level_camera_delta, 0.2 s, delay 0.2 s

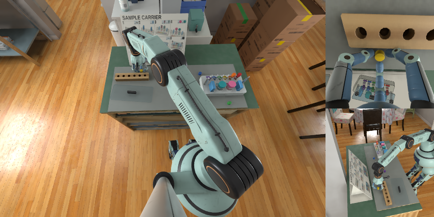R -159 641 554, 1 100 0, -89 1 45, 28, tips 0 -22 147, 19 11 147, -19 11 147. Base. Camera 1493, 0 93 36, 100 0 0

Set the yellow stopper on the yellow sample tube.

R500507500500500500501t500501500i499500500m501500500 B500500500
